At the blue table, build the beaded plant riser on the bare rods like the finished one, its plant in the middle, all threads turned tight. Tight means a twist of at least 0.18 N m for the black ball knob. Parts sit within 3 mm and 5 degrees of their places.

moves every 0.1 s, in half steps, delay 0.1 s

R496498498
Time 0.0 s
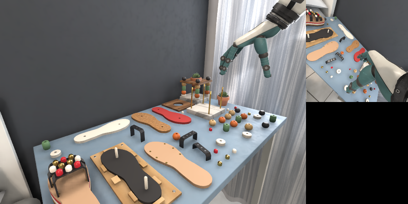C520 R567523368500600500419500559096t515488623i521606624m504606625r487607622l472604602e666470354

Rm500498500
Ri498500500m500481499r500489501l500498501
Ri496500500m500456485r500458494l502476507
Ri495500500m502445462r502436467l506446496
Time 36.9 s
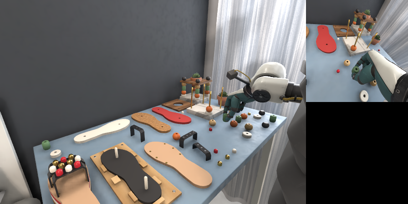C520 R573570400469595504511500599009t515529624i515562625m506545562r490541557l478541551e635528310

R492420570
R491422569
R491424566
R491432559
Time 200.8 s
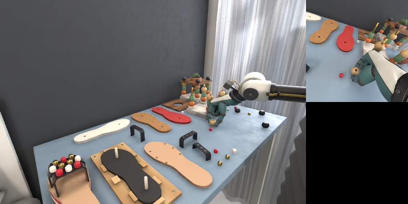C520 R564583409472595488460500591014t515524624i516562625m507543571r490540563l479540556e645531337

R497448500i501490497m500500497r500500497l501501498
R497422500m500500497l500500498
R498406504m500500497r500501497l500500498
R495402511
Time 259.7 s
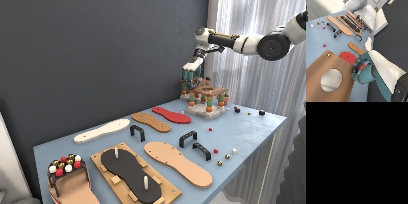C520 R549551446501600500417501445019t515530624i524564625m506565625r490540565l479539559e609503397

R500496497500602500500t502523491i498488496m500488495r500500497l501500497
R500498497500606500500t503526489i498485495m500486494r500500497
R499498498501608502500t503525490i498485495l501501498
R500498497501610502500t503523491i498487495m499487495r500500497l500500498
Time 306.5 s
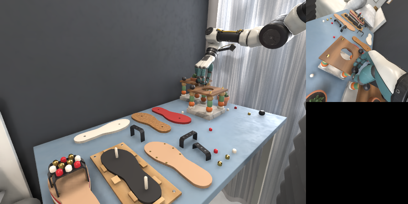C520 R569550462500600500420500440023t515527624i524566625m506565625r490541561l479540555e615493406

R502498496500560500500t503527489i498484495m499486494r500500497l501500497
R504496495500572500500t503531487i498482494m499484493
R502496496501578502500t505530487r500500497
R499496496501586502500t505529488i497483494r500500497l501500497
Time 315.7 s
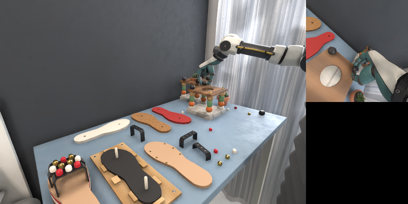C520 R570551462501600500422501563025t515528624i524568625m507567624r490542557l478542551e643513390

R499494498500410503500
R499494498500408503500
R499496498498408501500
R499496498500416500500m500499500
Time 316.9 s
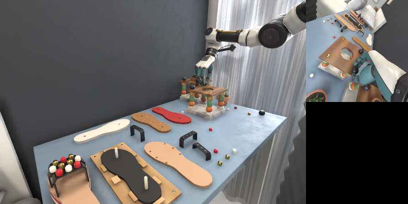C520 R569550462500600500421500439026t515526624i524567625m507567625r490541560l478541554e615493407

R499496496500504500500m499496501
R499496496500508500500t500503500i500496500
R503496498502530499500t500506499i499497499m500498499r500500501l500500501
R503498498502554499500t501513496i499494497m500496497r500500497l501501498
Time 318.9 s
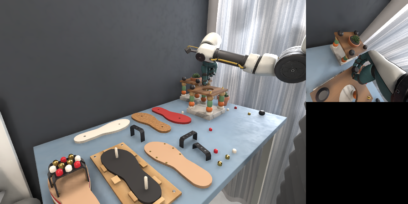C520 R569550462499600500544500590018t515530624i524563625m506563624r490542556l478542551e610519379

R502498499499608498500t502511497i498494498
R502496496499582498500t502510497
R502496496500540497500
Rt503512497
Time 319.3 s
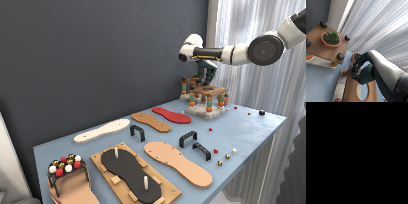C520 R569550462500600500592500538018t515530624i524563625m506563624r489543556l478542551e592505386

Rt502513496i499493498m500496499
Rt503515496i499492498m500495499
Rt502512497i499494498m500497499
R502498496501496502500t500504499i499498499m500499499
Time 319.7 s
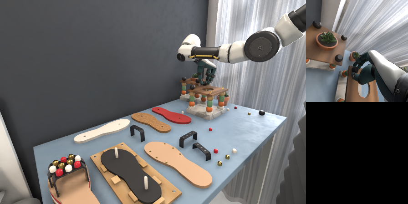C520 R569550462501600500594499534018t516530624i524563625m506562625r489543556l478542551e591504387

R503498498501488502500t500499500i500501500m500502500
R502498499500456500500t500496500i500503500m500504500
R500498497500422500500
R502498496500398500500m500502500
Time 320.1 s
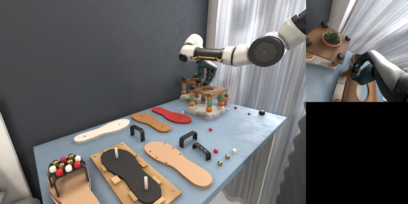C520 R569551462500600500586500552024t516526624i524565625m506565625r489543556l478542551e594507385

R503496498500386500500
R502494499500382500500i500501500r500499502l500499501
R499496498501380502500m500501500r500498503l501498503
R499496498501380502500i500501500r500498504l501498503
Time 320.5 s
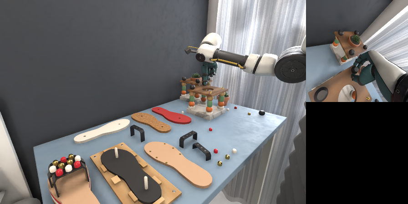C520 R570551462500600500522500598026t516526624i524567625m506566625r490542557l478541552e613520379

R500496497501378502500t499500500i500501500r501497504l501499505
R499494496500382500500r500499505
R498496497498390501500r500500504l500500503
R499496498500396503500r500501503l500500502
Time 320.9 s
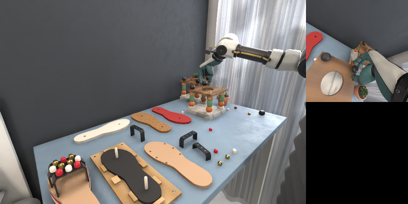C520 R570551462501600501442500582027t515525624i524568625m506567625r490540563l479539557e637518384

R500496500500404503500r500500502l500500502
R500496500498410501500
R500494500498410501500r500500501
R499494498498408501500
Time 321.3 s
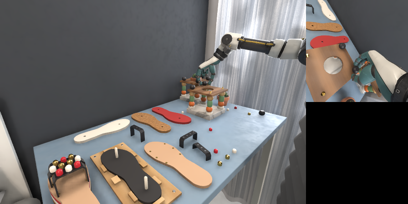C520 R570551462501600501406500534027t515525624i524568625m506567625r490540565l478539559e644509394

R499494498498408501500m501501500
R499496498500418500500
R498496497500426500500
R500496497500432500500
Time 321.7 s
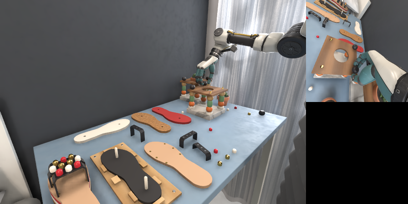C520 R570551463500600500406500467028t515525624i524568625m506568625r490540566l478539559e630502402

R499494496500444500500
R499494496500470500500
R501494494500490500500
hold
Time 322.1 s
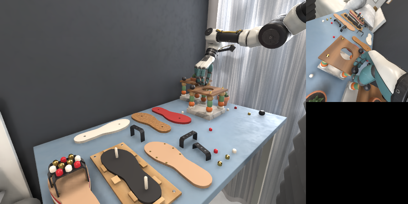C520 R569551462500600500420500439028t515525624i524568625m507568625r490540566l478539559e615493407

hold
hold
hold
R499496496502504499500t500504500i500495500m500496500
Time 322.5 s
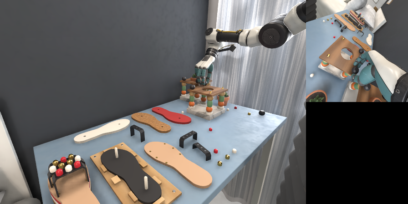C520 R569551462500600500421500439028t515525624i524568625m507568625r490540566l478539559e615493407

R502496496502510499500
R503496498500532500500t500504500
R503498498500556500500t501507498i499497499
R502498496500568500500t503522492i498489496m499491496r500500498l501500498
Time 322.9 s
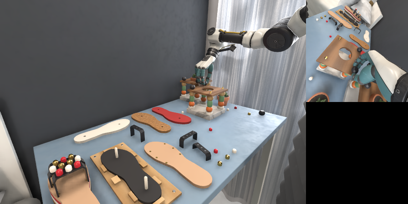C520 R569551463500600500412500452022t514528624i524565626m507565625r490540566l478539559e619496406

R501496494501576502500t505534485i497482493m499484492r500500497
R500496497501586502500l501501497
R500496497501590502500i497482493m499484493r500500497
R499496496500592500500t504529488i497483494m499485494r500500497l501500498
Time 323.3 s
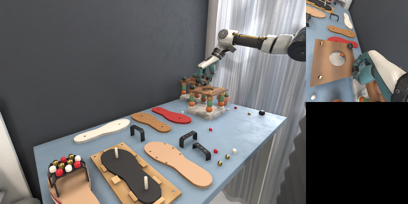C520 R570551462500600500400500506016t514532623i525563625m506564624r490540563l479540557e638504399

R498496497500590500500t504526490i497484495m500487495l500500498
R499498498500592500500t503521492i497488496m501490496r500500497l500500498
R499498498500598500500t503518494i497490497m500492497l500500498
R499498498500604500500t503512497i498493498m500495499r500501497l500501498
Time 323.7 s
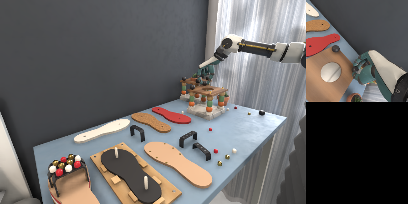C520 R569550462500600500424500565017t514532623i525563625m506563624r490540560l479540554e644512391

R500498500500610500500t503509498i498494498m500496499l500501498
R502498499499618498500t503508498i498495498m500497499l500501498
R502498499500622497500t502508498r500501499
R500498497500622497500t501509497i499494498l500501499
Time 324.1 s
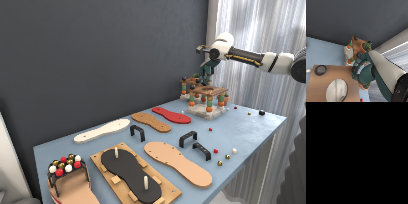C520 R569550462499600499493500600018t515530624i524564625m506563624r490541557l478541552e628521381

R500498497500622497500t501515495i499491497m500495498r499501499
R502498499499620498500t501518494i498490497m500494497r499501499
R502496499500614497500t502521493i498488496m500492497r499501499
R502496499500604497500t503522492m500492497
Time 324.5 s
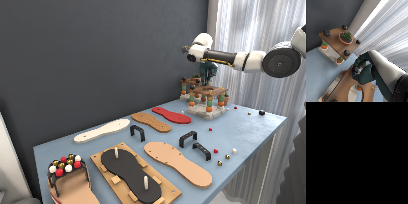C520 R569551462499600500571501571017t514530624i524563625m506563624r490542556l478542551e604515381

R503496498502576499500t503524492i498487496m500491497
R504496495500538500500t504523492r500501500
R504496495500510500500t504522493i498489497m500492497
Rt504519494i498490497m500493497
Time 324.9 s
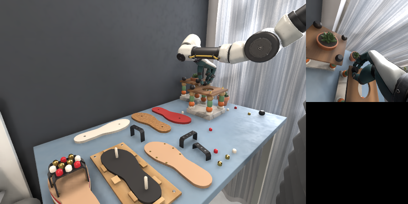C520 R569550462500600500594500533017t514531624i524562625m506562624r490543556l478542551e591504387

Rt503516495i498492497m500495498
Rt502510497i498495498m500497499
R503498498500496500500t500503500i499498500m500499500
R503498498500484500500t499499500i500501500m500501500
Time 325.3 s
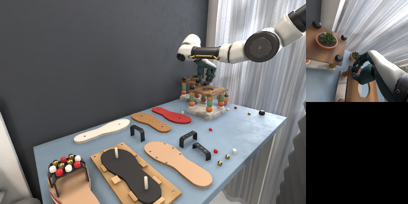C520 R569550462500600500594500533018t515530624i524563625m506563624r490543556l478542551e591504387

R500498497500450500500t499497500i501503500m500503500
R500498497500418500500i501504500m500504500
R502498496501398502500
R503498498501386502500i500501500m500501500
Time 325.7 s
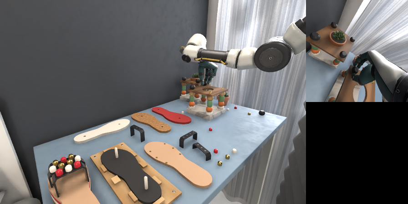C520 R569551462500600500580500560024t514527624i525565625m506565624r490543556l478542551e598511383

R502496499500380500500t501499500i499501500r500500503l500500502
R499496498500380500500i499501500m500501500r500500504l501498505
R499496498501380502500r500498505
R499496498500378503500m500501501r500499503l500499502
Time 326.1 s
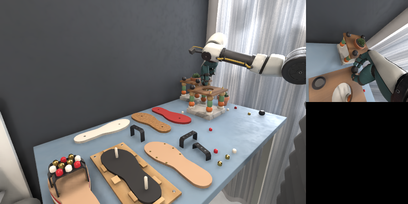C520 R570551462501600500499500600026t515526624i524567625m506567624r490543559l478541554e619521379

R499494498500382503500r500497504l500498503
R498494497500390503500
R499496496500396503500r500499503l501499503
R499496498500404503500r500500502
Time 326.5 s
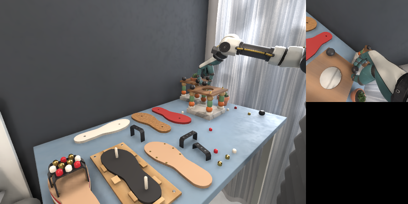C520 R569551462501600500427500568027t515526624i524568625m506568625r490540564l478539558e641515387

R500494500498408501500
R500494500498410501500r500500501l500500501
R499494498498408501500
R499496498498410501500
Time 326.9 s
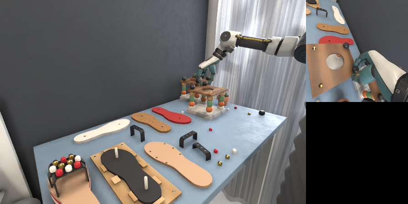C520 R570551462501600500400501509027t515526624i524568625m506568625r490540565l478539559e642507397

R499496498501420502500
R498496497501426502500
R500494497500430500500
R499494496500446500500
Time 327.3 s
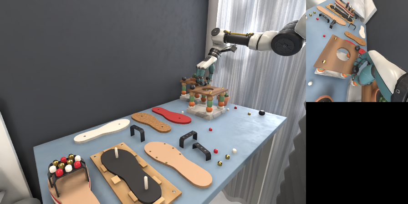C520 R569551463500600500411500455027t515526624i524568625m506568625r490540566l478539559e626499404

R498494494
R501496494502492499500
hold
hold
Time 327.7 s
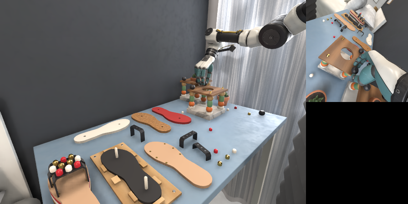C520 R569551462500600500421500439027t515525624i524568625m506568625r490540566l478539559e615493406

R502496496500504500500t500504500i500495500m500496500
R500496497500512500500
R503496498500534500500t500504500
R502496496500556500500t501509498i499497499m500496498r500500499l501500499
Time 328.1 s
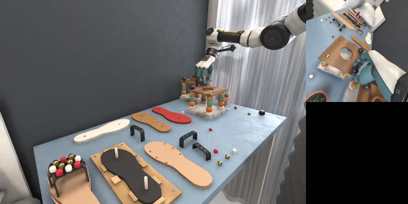C520 R569551463500600500417500444022t515528624i524564626m506565626r490540566l478539559e616494406

R504496495500566500500t502521493i498491497m500491496r500500497l501501498
R502496496500576500500t503526490i497487495m499487494l501501497
R500496497500584500500t504522492i498489496m499488495r500500497
R500496497501590502500t504521493i498488496m499487495r500500497l501500498
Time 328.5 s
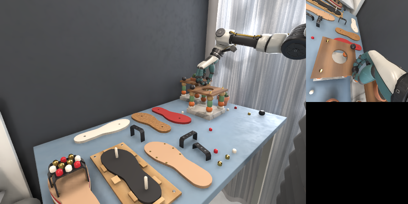C520 R570551462501600500401501490017t514532623i524563625m506564625r490540563l479540557e634503401

R500496497501592502500t504520493m500488495l500500498
R500496497500590500500t503518494i498489497m500490496r500500497l500500498
R499498498500592500500t502515496i498491498m501491497l500500498
R499498498500598500500t502513496m500492497r500501497l500501498
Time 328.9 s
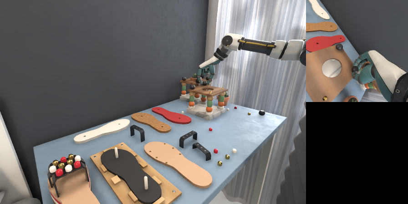C520 R569551462500600500414500551017t515531624i524564625m506563625r490540560l479540554e644510393

R500498497500604500500t502512497i499493498m500494498l500501498
R500498497500612500500t502509497i499495498m500495498r500501498l500501498
R502498499500618497500t501507499i499496499m500496499r500501498
R499498498500620497500t501505499m500497499l500501499
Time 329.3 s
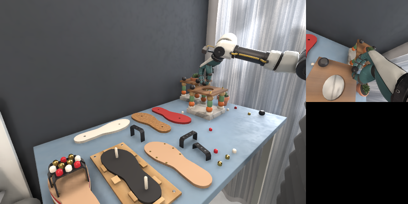C520 R569550462499600500473500596018t515530624i524564625m506563625r490541557l478541552e634519383

R499498498500620497500t500507499i498495499r500501499
R500498497499620498500t501507498r500502499
R502498499499620498500t501506498i499497499
R500498497499614498500t501505498m500498499r500501501
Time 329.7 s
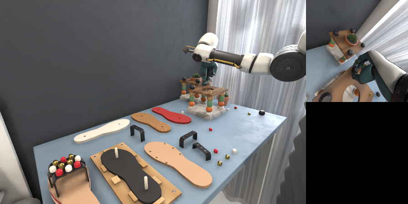C520 R569551462499600500555501584019t515530624i524563626m506563625r490543556l478542551e610518379

R502496496500604497500t501505499l501500501
R502496496502578499500t501509498i499496499m500497499
R502496496502538499500t502514496i499493498m500494498
Rt502516496i499492498
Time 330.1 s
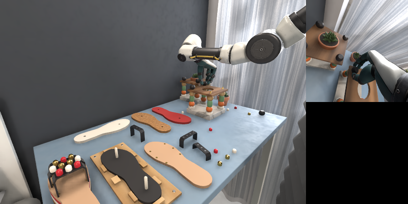C520 R569551462500600500593500538019t514529624i524563625m506563625r490543557l478542552e592505386

Rm500494498r499500499l500500499
Rt502515496
Rt501510498i499495499m500496499r500500499
R502496496500496500500t500503499i500499499m500499499r501500500l500500501
R502496496498484501500t500499500i500501500m500501500r501500501
